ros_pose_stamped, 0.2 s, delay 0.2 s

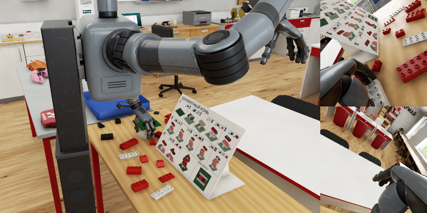R 553 -242 533, 1 0 -100, 100 0 1, 96, tips 17 -13 122, 29 106 123, 6 107 125, -18 107 121. L 235 308 24, 0 0 -100, -59 81 0, 66, tips 17 -6 124, 27 -89 125, 6 -88 124, -13 -40 66. Base. Camera -75 -977 760, 27 87 -40, 96 -30 0
right_pose: {position: {x: 0.5530, y: -0.2425, z: 0.5333}, orientation: {x: 0.706, y: 0.708, z: 0.003, w: 0.003}}
right_gripper: {position: 0.0960}
right_thumb: {thumb_x: 0.0169, thumb_y: -0.0127, thumb_z: 0.1219}
right_index: {index_x: 0.0291, index_y: 0.1060, index_z: 0.1235}
right_middle: {middle_x: 0.0056, middle_y: 0.1070, middle_z: 0.1246}
right_ring: {ring_x: -0.0180, ring_y: 0.1068, ring_z: 0.1211}
left_pose: {position: {x: 0.2348, y: 0.3080, z: 0.0243}, orientation: {x: 0.309, y: -0.951, z: 0.000, w: 0.002}}
left_gripper: {position: 0.0662}
left_thumb: {thumb_x: 0.0167, thumb_y: -0.0056, thumb_z: 0.1236}
left_index: {index_x: 0.0274, index_y: -0.0889, index_z: 0.1249}
left_middle: {middle_x: 0.0056, middle_y: -0.0877, middle_z: 0.1245}
left_ring: {ring_x: -0.0131, ring_y: -0.0399, ring_z: 0.0662}
base: {forward: 0.0000, left: 0.0000, turn_left: 0.000}

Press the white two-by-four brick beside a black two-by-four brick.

left_pose: {position: {x: 0.2347, y: 0.3080, z: 0.0245}, orientation: {x: 0.309, y: -0.951, z: 0.000, w: 0.002}}
left_gripper: {position: 0.0612}
left_thumb: {thumb_x: 0.0167, thumb_y: -0.0059, thumb_z: 0.1236}
left_index: {index_x: 0.0271, index_y: -0.0819, index_z: 0.1249}
left_middle: {middle_x: 0.0056, middle_y: -0.0859, middle_z: 0.1246}
left_ring: {ring_x: -0.0133, ring_y: -0.0400, ring_z: 0.0660}
